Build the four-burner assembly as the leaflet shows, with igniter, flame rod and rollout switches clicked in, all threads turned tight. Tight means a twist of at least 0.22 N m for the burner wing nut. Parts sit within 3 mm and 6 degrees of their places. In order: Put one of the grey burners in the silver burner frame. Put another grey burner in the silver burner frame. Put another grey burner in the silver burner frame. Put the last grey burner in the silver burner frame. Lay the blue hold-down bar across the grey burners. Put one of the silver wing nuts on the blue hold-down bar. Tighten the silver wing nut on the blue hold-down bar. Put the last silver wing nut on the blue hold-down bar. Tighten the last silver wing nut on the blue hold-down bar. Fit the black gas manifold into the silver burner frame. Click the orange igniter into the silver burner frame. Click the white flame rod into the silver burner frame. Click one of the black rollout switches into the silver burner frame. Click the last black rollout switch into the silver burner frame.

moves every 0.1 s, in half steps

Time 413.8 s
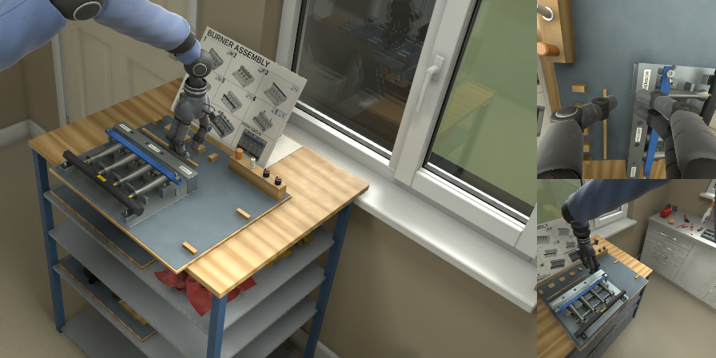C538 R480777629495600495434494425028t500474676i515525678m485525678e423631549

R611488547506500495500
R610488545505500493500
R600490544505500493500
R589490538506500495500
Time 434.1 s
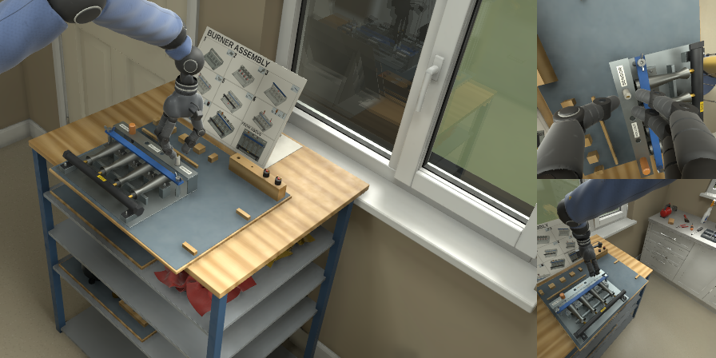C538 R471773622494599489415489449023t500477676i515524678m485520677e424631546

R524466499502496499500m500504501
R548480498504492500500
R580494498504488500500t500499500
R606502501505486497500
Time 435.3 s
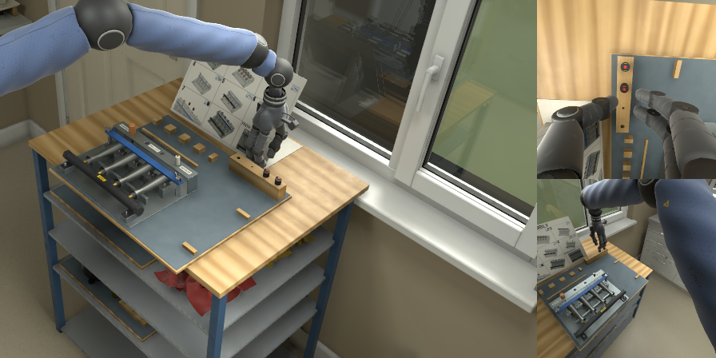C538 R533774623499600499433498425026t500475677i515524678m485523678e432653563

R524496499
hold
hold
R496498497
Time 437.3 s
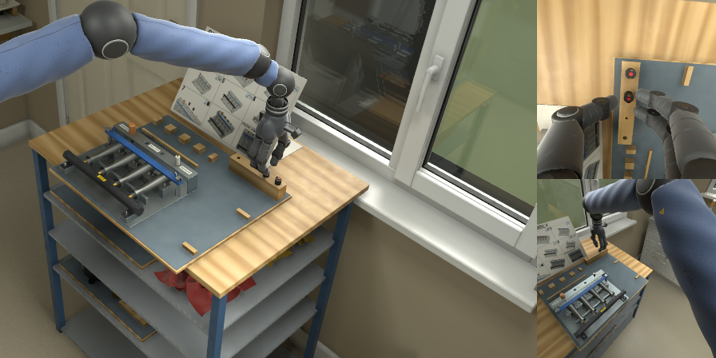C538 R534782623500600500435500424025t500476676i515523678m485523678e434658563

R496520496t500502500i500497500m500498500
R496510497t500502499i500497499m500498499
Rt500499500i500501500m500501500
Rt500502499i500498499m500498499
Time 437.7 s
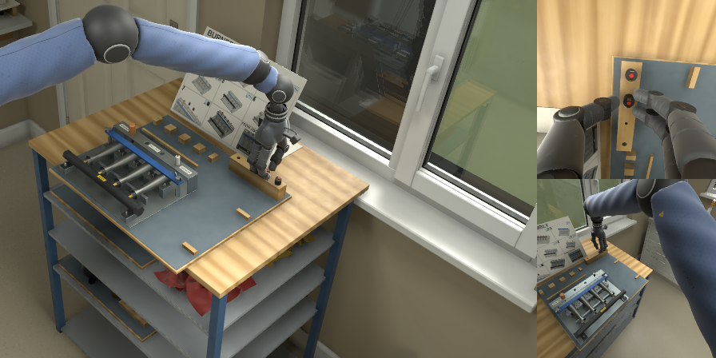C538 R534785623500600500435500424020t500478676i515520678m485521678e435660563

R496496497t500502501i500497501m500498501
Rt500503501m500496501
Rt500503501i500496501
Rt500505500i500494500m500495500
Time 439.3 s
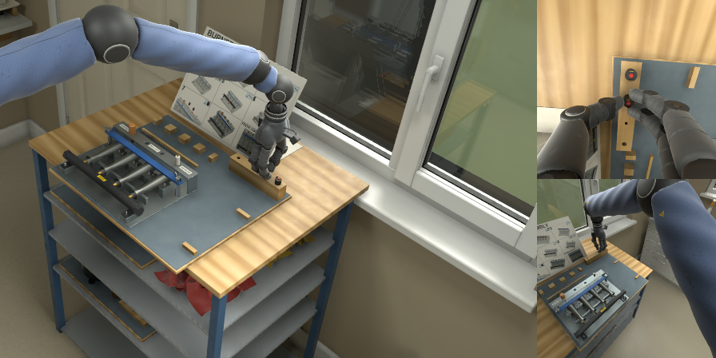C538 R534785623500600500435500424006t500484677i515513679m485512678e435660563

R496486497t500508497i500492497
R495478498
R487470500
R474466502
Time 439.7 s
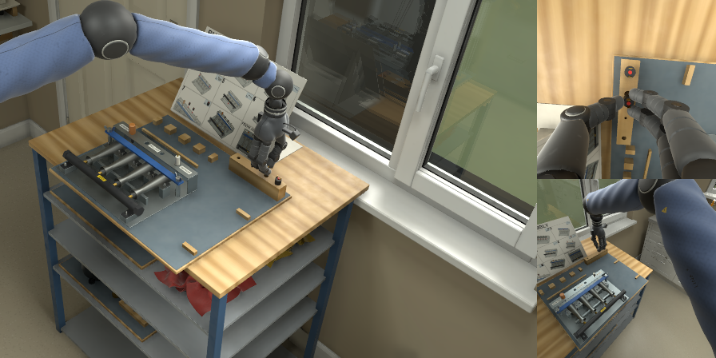C538 R533782623500600500435501424006t500485677i515513679m485512678e434658562

R445472507
R416482515
R392488521498498501500t500508497
R379488523t500509496i500491496m500494498
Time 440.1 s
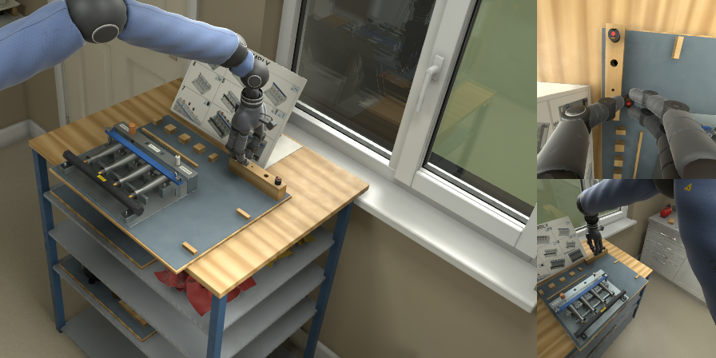C538 R514778627501600500435500424006t500485677i515513679m485512678e430646557

R373488523499498503500
R371488524499498503500
R375490523499498503500i500491497
R373490523499498503500
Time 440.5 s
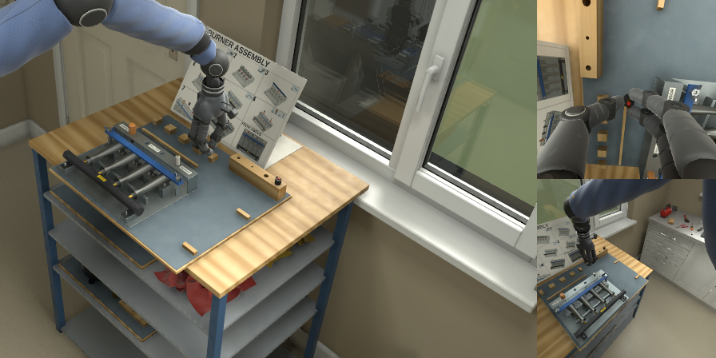C538 R488777633500600500436500423005t500485676i515513679m485512678e425635552

R373490523499498503500
R371490524499496503500
R373494523
R379496523499498503500
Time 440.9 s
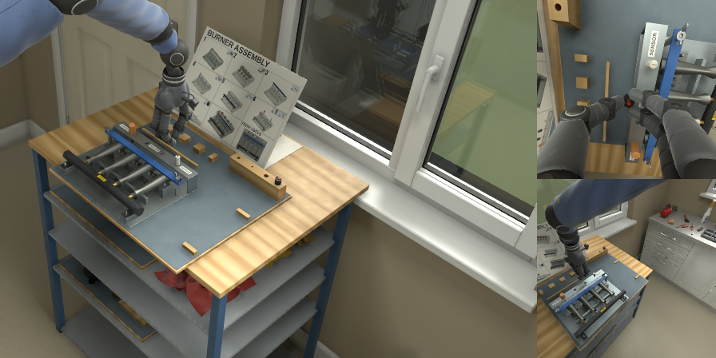C538 R464776638500600499438499422005t500485676i515513679m485512678e421629550

R397496518
R418498514499498503500e494498519
R448502508
R472506503499500503500
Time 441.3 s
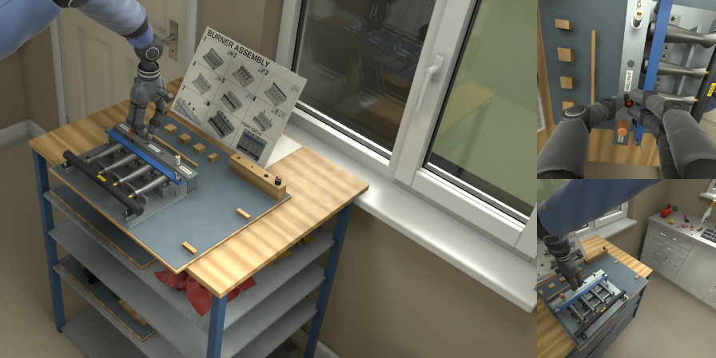C538 R446776642500600498438498421005t500485676i515513679m485512678e419626551

R491506500
hold
hold
hold
hold
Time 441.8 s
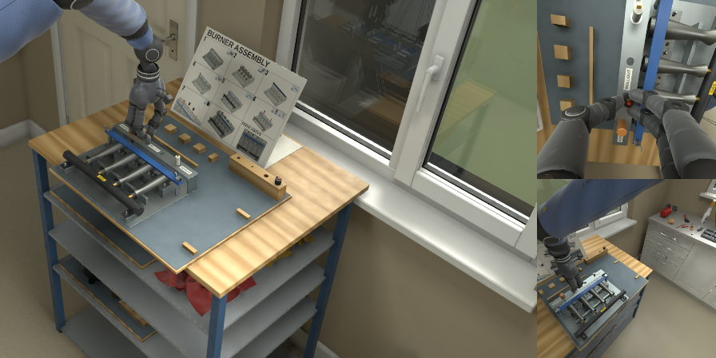C538 R446777642499600498438498421005t500485676i515513679m485512678e419627552

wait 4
R498496496
hold
hold
R499496498
hold
hold
R499500498500508500500
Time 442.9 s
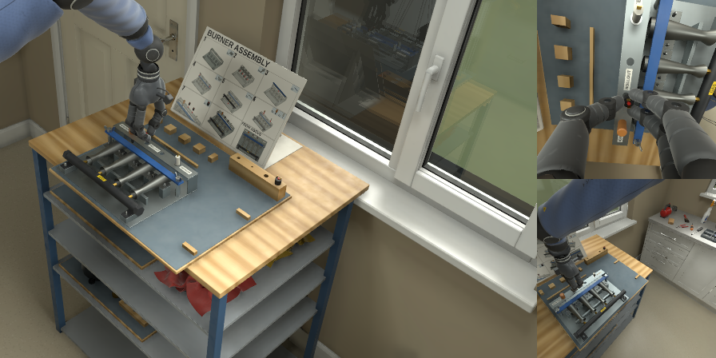C538 R446777642499600498438498421005t500485676i515513679m485512678e419627552

R501502502500516500500
R502504504497520499500
R501506502497518499500
R500506500499512498500
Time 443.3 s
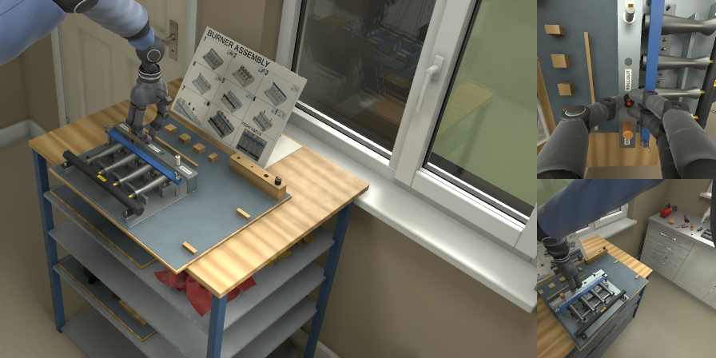C538 R447779643498600497429497430005t500485676i515513679m485512678e421630553

R499506498500506500500
R498504496500504500500
R496504497
R497502499
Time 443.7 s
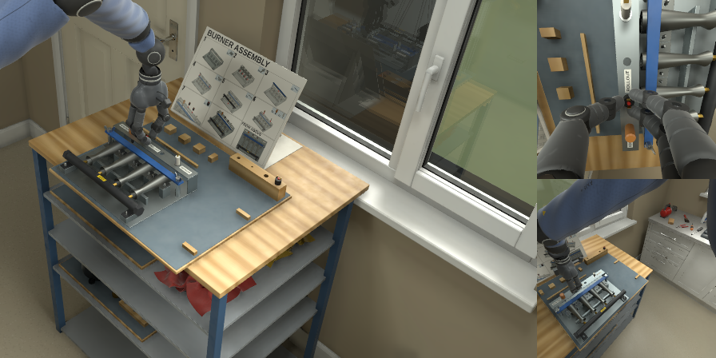C538 R447780643498600497426497432005t500485676i515513679m485512678e422631553

hold
hold
hold
R498498496t500513494i500486494m500491496
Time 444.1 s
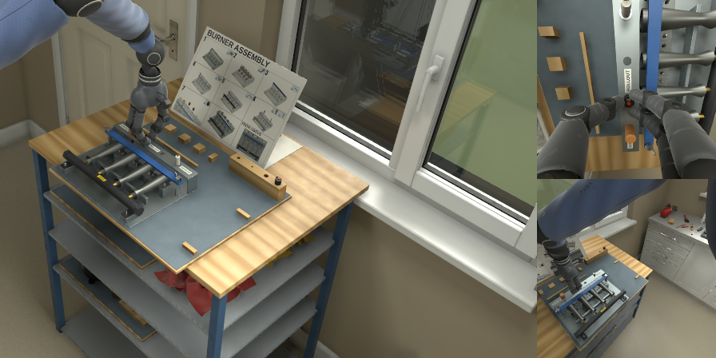C538 R446781643498600497426497432005t500485676i515513679m485512678e422632554

R498500496t500518492i500483493m500487495
R499506498i500482492
R499510498t500518492
R498514496
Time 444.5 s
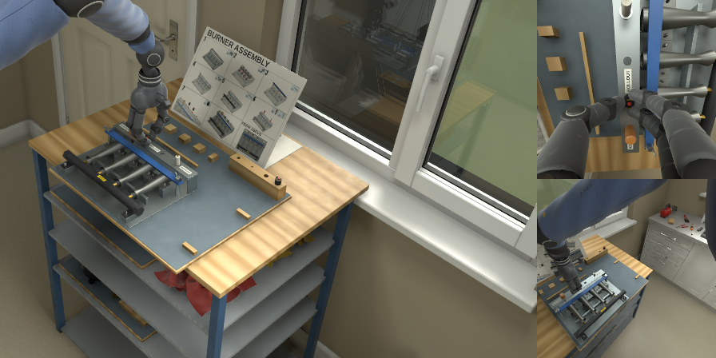C538 R446782643499600497426497432003t500486676i515512678m485511677e422632554

R498520496
hold
Ri500484493m500487494
hold
R500516496
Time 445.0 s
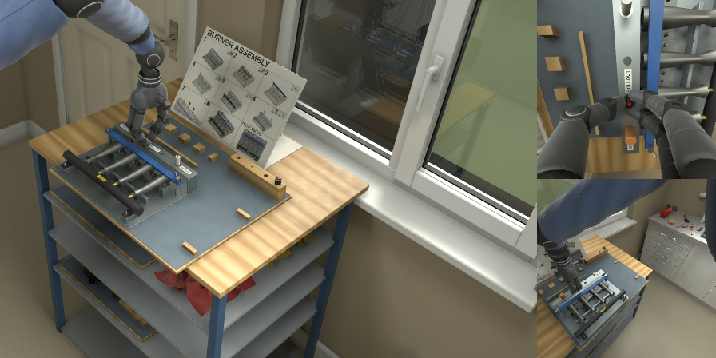C538 R446782643499600497426497432002t500487675i515513678m485511677e423633555

R500518496t500520490i500481492m500485493
R500524496t500526487i500476490m500480491
R500530496t500527486i500475489m500479490
hold
hold
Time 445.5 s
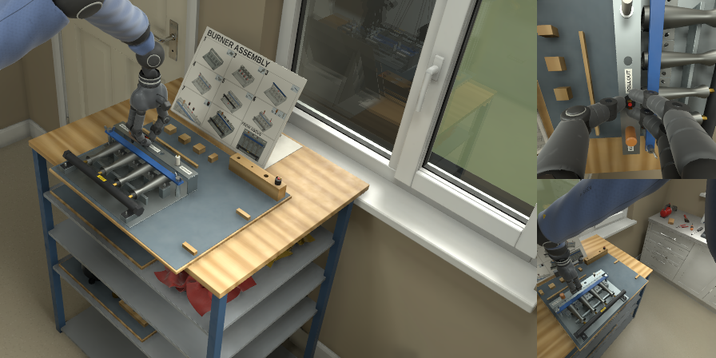C538 R447783643499600497426497432001t500488675i515513677m485511676e423633555

R498514496
R497500495
R497494495
R497492495
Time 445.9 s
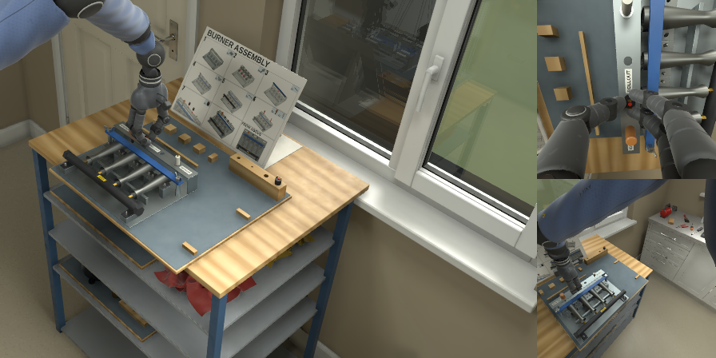C538 R447782643498600497426496432002t500488675i515513678m485511677e423633554

R497492495
hold
hold
R498494496t500514494i500487495m500489496
R498496496t500501500i500500501m500500501
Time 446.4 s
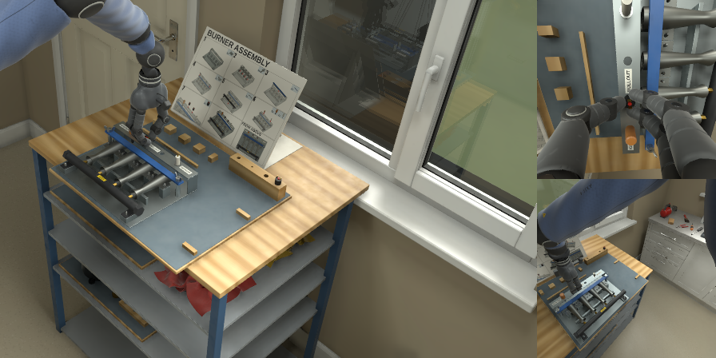C538 R447782643499600497426497432002t500487675i515513678m485511677e423632554

Rt500499500i500501500m500501500
Rt500498499i500503499m500503499
Rt500497499i500504499m500504499
Rt500492500i500509500m500510500
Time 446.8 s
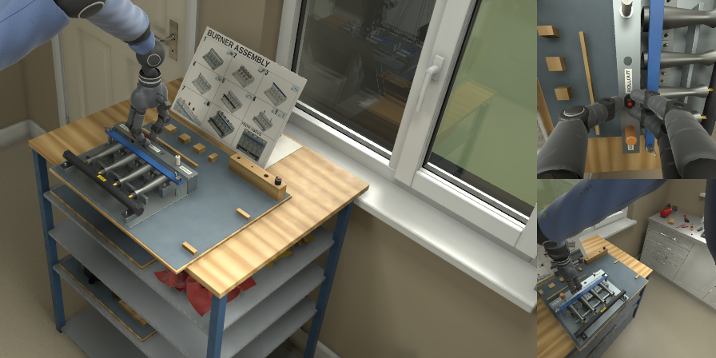C538 R447782643499600497426497432008t500484675i515516678m485513677e423632554

R498494496t500491501i500510500m500512501
R498476496m500512501
R500458496i500502500m500505501
R504454496m500501500
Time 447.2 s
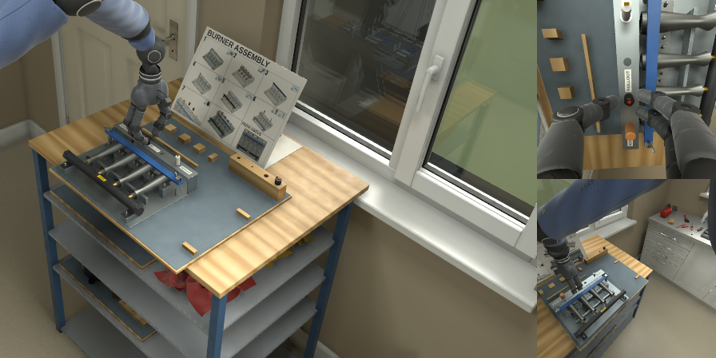C538 R447778643499600497426497432027t500476676i515525678m485526678e421630552

R513462494m500498500
R538478487500498500500e497498504
R569490481e504508503
R597496471502496499500e513518503
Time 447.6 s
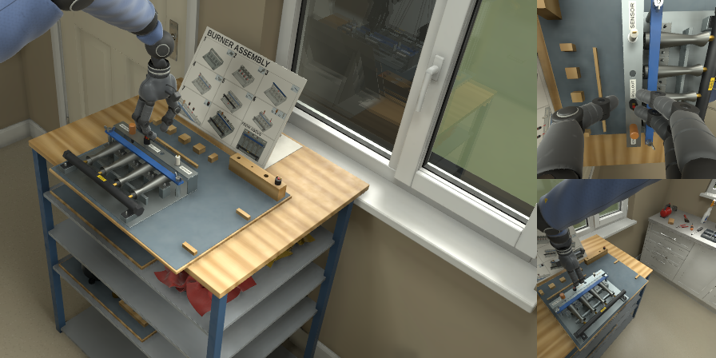C538 R455773640499600497427497432026t500475676i515524678m485524678e420628551

R617496466502496499500
R627496463502496499500
R629498462502496499500
R629500462501496497500
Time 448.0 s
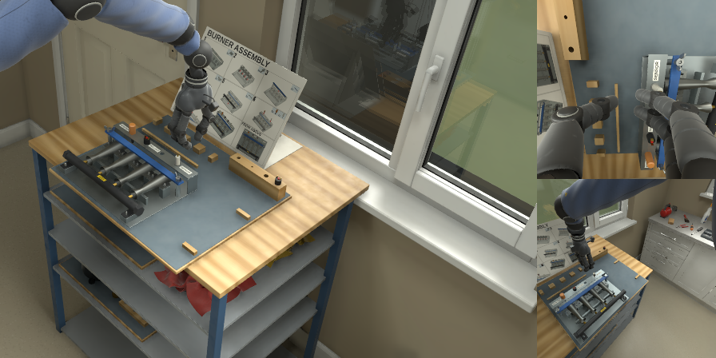C538 R482773633498600498429497429026t500475676i515524678m485524678e424632550

R627500463501496497500
R627500463503496496500
R629500462503496496500
R629500462503496496500
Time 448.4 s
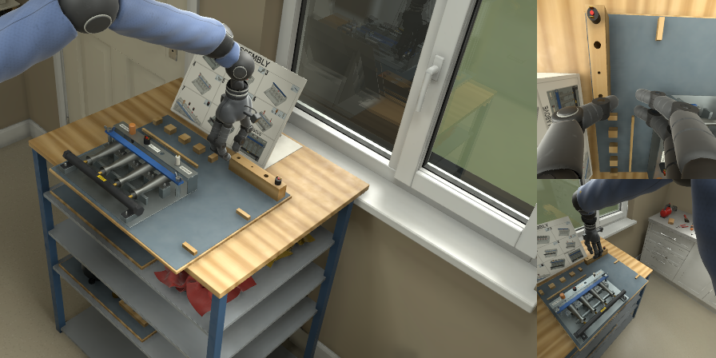C538 R510774625498600499431498427026t500475676i515524678m485524678e428641554

R629500462501496497500
R619500465501496497500
R611500467
R581498475503498496500
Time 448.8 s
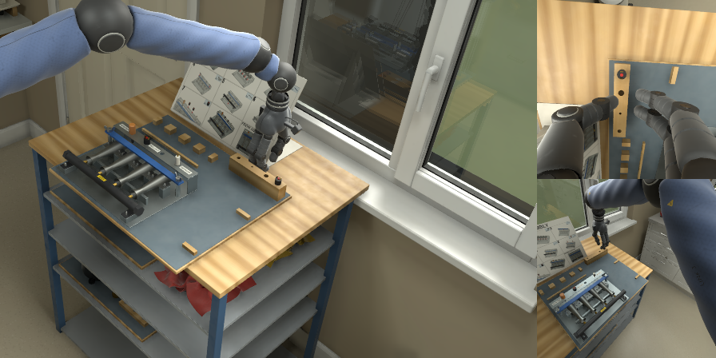C538 R536775618498600499433498425026t500475676i515524678m485524678e434655561

R554498482
R524496490
R504496496
hold
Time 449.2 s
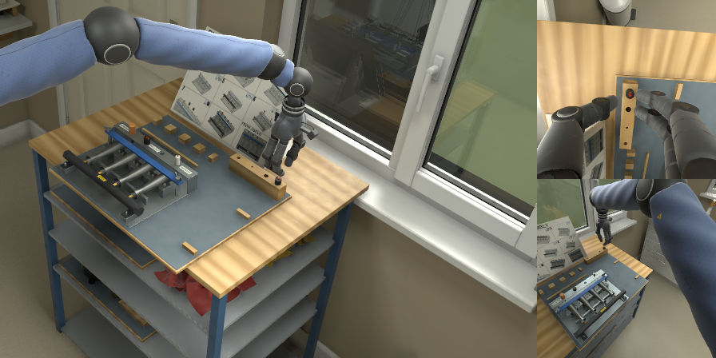C538 R544775616499600500434500425026t500475676i515524678m485524678e436661563

hold
hold
hold
hold
